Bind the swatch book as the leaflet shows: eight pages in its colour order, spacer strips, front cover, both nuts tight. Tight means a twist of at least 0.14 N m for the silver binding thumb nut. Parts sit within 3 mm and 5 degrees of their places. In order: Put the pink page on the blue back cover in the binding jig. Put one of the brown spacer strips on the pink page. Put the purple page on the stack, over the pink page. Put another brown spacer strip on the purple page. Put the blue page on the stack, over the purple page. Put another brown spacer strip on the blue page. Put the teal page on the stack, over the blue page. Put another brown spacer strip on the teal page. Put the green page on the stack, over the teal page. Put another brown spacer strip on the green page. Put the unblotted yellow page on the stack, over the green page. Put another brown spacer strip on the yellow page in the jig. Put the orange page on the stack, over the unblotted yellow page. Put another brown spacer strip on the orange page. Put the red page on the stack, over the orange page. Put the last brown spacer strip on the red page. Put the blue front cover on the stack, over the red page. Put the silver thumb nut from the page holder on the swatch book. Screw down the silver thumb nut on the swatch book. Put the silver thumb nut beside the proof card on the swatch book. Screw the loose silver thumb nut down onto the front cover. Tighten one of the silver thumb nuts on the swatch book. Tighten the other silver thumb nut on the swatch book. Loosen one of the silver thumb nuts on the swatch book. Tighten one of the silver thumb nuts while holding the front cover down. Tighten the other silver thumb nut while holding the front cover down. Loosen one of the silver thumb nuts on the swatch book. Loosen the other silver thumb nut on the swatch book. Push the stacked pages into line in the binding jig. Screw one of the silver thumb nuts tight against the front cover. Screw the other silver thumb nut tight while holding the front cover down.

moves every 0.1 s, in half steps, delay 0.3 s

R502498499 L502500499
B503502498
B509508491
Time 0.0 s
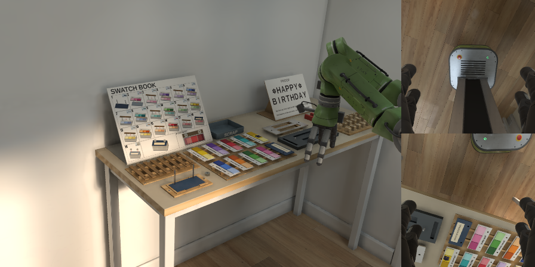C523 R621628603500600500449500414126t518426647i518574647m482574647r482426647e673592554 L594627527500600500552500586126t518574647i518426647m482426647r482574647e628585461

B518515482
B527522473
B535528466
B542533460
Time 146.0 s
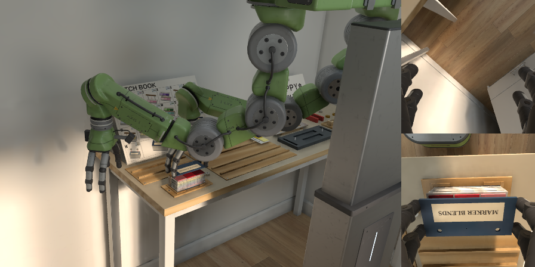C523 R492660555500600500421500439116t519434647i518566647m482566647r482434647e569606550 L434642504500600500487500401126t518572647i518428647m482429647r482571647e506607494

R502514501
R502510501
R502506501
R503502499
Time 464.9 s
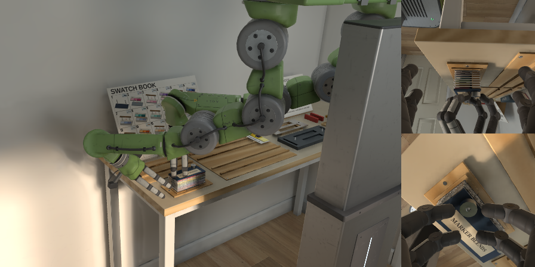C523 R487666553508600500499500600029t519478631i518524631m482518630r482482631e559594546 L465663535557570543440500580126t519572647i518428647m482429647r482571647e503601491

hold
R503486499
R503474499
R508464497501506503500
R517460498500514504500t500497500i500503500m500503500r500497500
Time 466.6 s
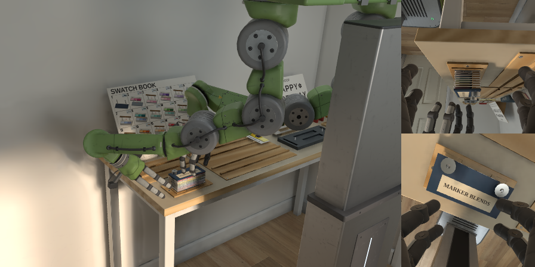C523 R500657551498600501548500588070t519457646i518543645m482543645r482457645e578603544 L465663535557570543440500580126t519572647i518428647m482429647r482571647e503601491

R530498495503530504500t500499500
R528498494505528503500
R522498496504522502500
R517500498502516501500
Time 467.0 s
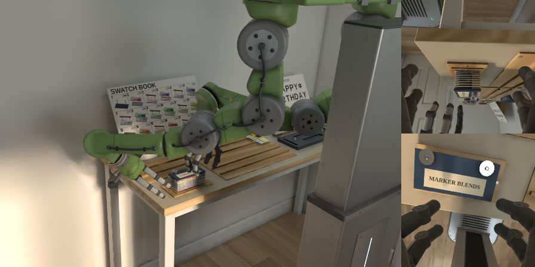C523 R506657550495600505568500574069t519458645i518543645m482543645r482457645e585607543 L465663535557570543440500580126t519572647i518428647m482429647r482571647e503601491

R510500498502508501500
hold
R503498499500500500500
hold
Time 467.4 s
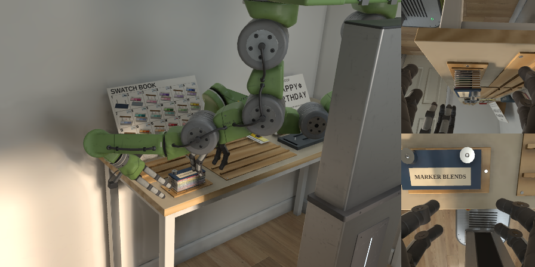C523 R510657549494599508579500561070t519457645i518543645m482543645r482457645e590608542 L465663535557570543440500580126t519572647i518428647m482429647r482571647e503601491

R502502501
R502512501
R502524501
R502538501
R502548501
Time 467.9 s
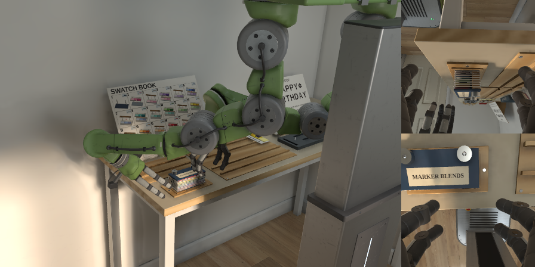C523 R511657549494599508580500560070t519457645i518543645m482543645r482457645e590609542 L465663535557570543440500580126t519572647i518428647m482429647r482571647e503601491

R501548503
R501544503
R502536501
R502526501
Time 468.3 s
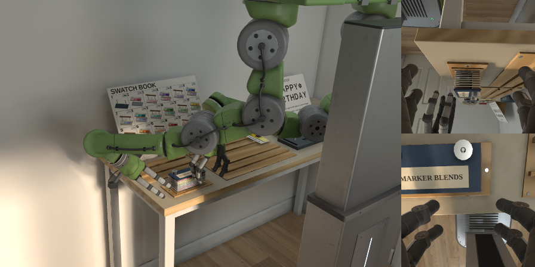C523 R510665550494599508580499560070t519457645i518543645m482543645r482457645e591611542 L465663535557570543440500580126t519572647i518428647m482429647r482571647e503601491

R502512501
hold
hold
hold
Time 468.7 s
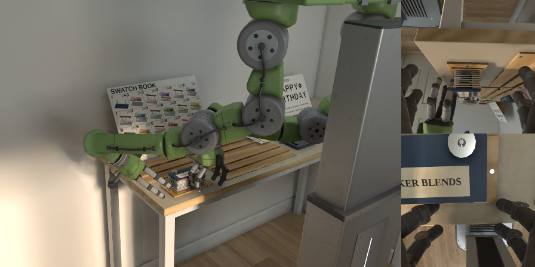C523 R510674550494599508580500560070t519457645i518543645m482543645r482457645e591612542 L465663535557570543440500580126t519572647i518428647m482429647r482571647e503601491

R501500503
R500500504
R498498504
R498498504
hold
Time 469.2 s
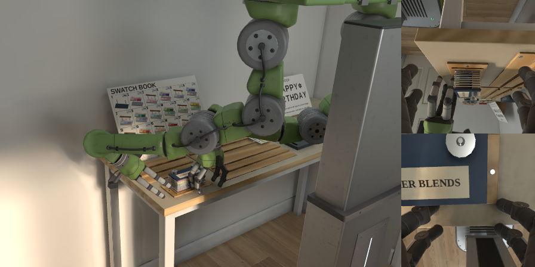C523 R510674550494599508580500560070t519457645i518543645m482543645r482457645e591613542 L465663535557570543440500580126t519572647i518428647m482429647r482571647e503601491

hold
Rt500500501
hold
hold
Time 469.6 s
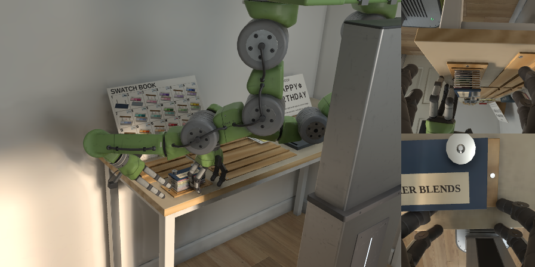C523 R509674551494599508580500560070t519457645i518543645m482543645r482457645e590612542 L465663535557570543440500580126t519572647i518428647m482429647r482571647e503601491

hold
R501498503
hold
hold
hold
R499500502
Rt500500499
R501498503
R500498504
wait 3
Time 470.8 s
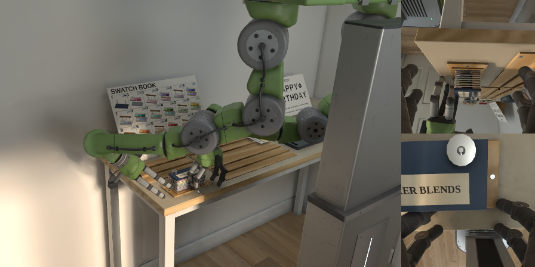C523 R509674551494599508580500561070t518457645i518543645m482543645r482457645e590612542 L465663535557570543440500580126t519572647i518428647m482429647r482571647e503601491

hold
Rt501500501
hold
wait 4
R497500505
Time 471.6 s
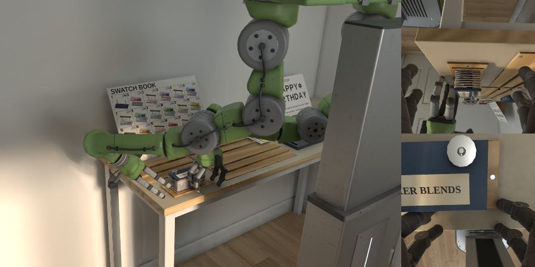C523 R509674551494599508579500561070t518457646i518543645m482543645r482457645e590612542 L465663535557570543440500580126t519572647i518428647m482429647r482571647e503601491

hold
R500498504
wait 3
R498498504498502499500t501500499
R497498505496502498500
R499498506495502497500
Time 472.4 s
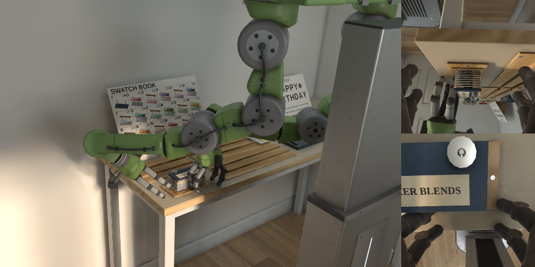C523 R509674552494599508579500561070t518457646i518543645m482543645r482457645e590612542 L465663535557570543440500580126t519572647i518428647m482429647r482571647e503601491

hold
R498498504499504497500
Rt501500501
R498498504500502500500
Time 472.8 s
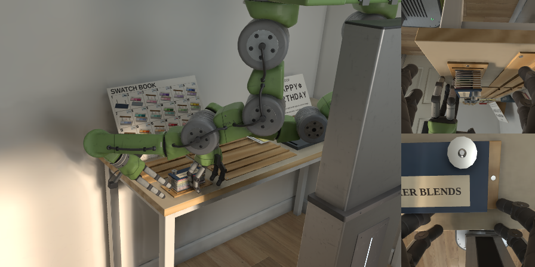C523 R509674552495600506579500561070t518457645i518543645m482543645r482457645e589612543 L465663535557570543440500580126t519572647i518428647m482429647r482571647e503601491

hold
hold
hold
hold
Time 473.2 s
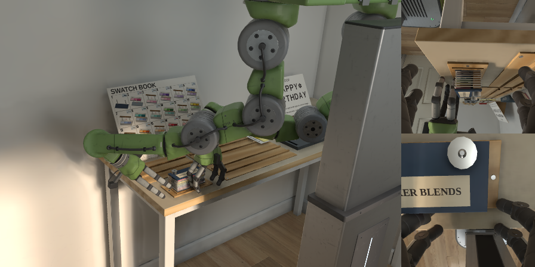C523 R509674552496600505579500561070t518457645i518543645m482543645r482457645e588612543 L465663535557570543440500580126t519572647i518428647m482429647r482571647e503601491

hold
Rt501499500
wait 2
R504498497
R508494493
R508476493t501499500
R507456495
R505436496t499500500
R502428496498496499500t499503496i500497496m500497496r500503496
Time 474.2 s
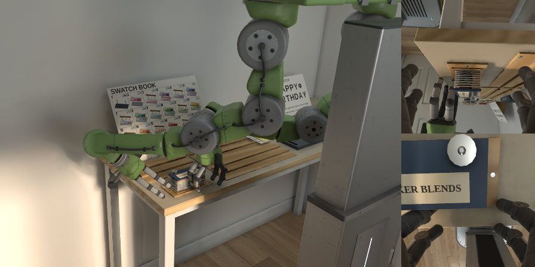C523 R509673551496600505580500560070t519457645i518543645m482543645r482457645e589612543 L465663535557570543440500580126t519572647i518428647m482429647r482571647e503601491

R488444501497480496500t499507492i500491489m500492489r500508489
R475474505497466494500t500511487i500488486m500488486r500512486
R466490505496460495500t500511489i500489489m500489489r500511489
R465496506497460496500t500508493i500490495m500490495r500510495
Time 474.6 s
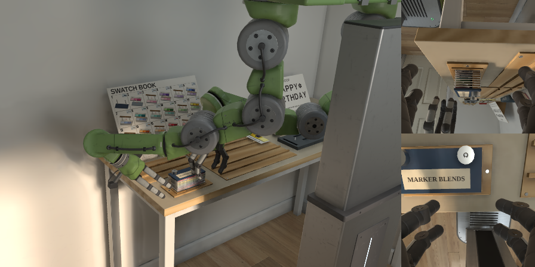C523 R509659550496600504578501563066t519458643i518541643m482541644r482459643e589609542 L465663535557570543440500580126t519572647i518428647m482429647r482571647e503601491

R468498506497458496500i500490498m500491498r500510498
R470498505497458496500t500503499i500495500m500494499r500505500
R469498504497460496500t500504500i500495500m500494500r500505500
R468498506497460496500t500506500i500497500m500496500r500503500
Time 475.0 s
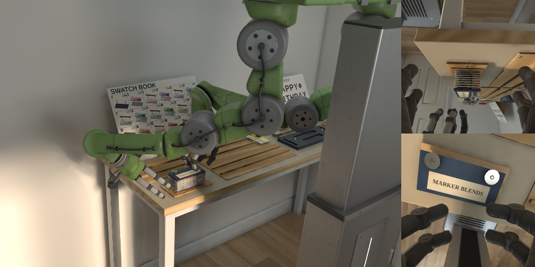C523 R502658551499600501556499583040t519471631i518527631m482527631r482473631e580604544 L465663535557570543440500580126t519572647i518428647m482429647r482571647e503601491

R468498506497458496500t500502500i500499500m500499500r500501500
R468498506499458497500t500505498i500495497m500495497r500505497
R471498503500462496500t500501500i500499500m500499500r500501500
R476496503499468497500t500501500i500498500m500498500r500502500
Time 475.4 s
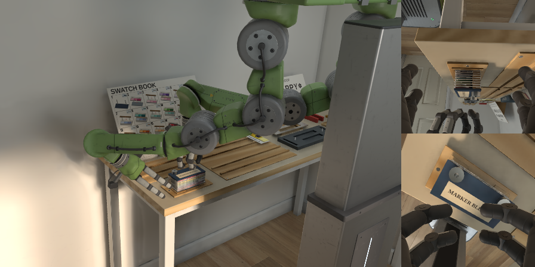C523 R494658552503600499527500596029t519476631i518521630m482521631r482479631e571599545 L465663535557571543440500580126t519572647i518428647m482429647r482571647e503601491

R483496502498476499500t500504499i500493498m500493498r500507498
R490498502500484500500t500501500i500499500m500499500r500501500
R496498500500492500500t500502501i500502501m500502501r500498501
Rt500500501
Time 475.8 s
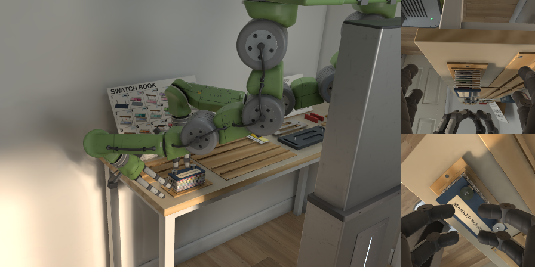C523 R488658553507600500500500600025t519478630i518519630m482519630r482481630e562593546 L465663535557570543440500580126t519572647i518428647m482429647r482571647e503601491

hold
hold
R503508499502500501500
R503518499
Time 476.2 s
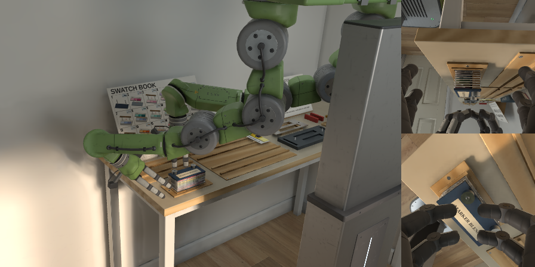C523 R487658553507600500495501600023t519480631i518519630m482519630r482481630e559591546 L465663535557570543440500580126t519572647i518428647m482429647r482571647e503601491

R503522499
R504520500
R502512501
hold
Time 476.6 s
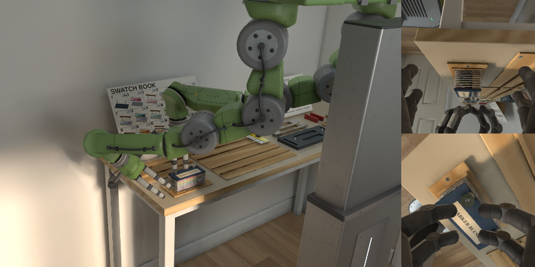C523 R487660553507600500495500600023t519481630i518520630m482519631r482480631e559592546 L465663535557570543440500580126t519572647i518428647m482429647r482571647e503601491

hold
hold
R504504500
R503510499
R503512499
